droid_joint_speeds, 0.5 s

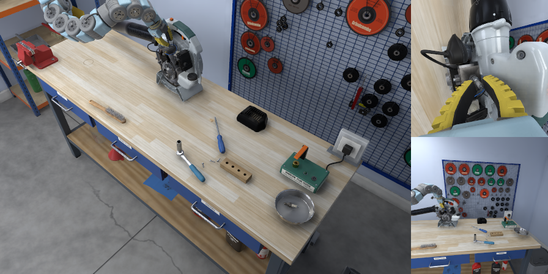R joints -55 8 29 25 76 -32 -127, 482 428 273, -4 47 -88, -30 84 46, 15. Torso joints 542. Base. Camera 1727 -373 1150, -53 44 -73, 65 76 -1

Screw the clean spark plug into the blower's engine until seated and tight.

[0.01, 0.00, -0.02, 0.00, -0.03, -0.01, -0.91, 0.85, 0.000, 0.000, 0.000, 0.000]
